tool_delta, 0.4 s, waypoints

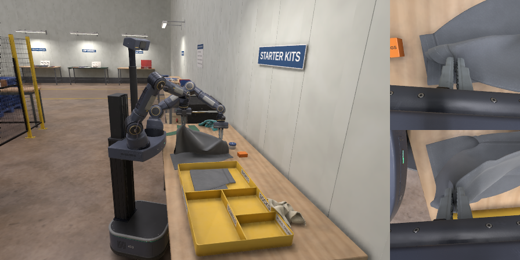R -74 505 1743, -1 100 0, 99 1 16, 6. L 217 624 1795, 1 93 -38, -100 -1 -3, 4. Base. Camera 1594, 1 30 95, 100 -2 0

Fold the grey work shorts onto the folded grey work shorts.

R501500501500500501501 L500500500501500499498 B501498500
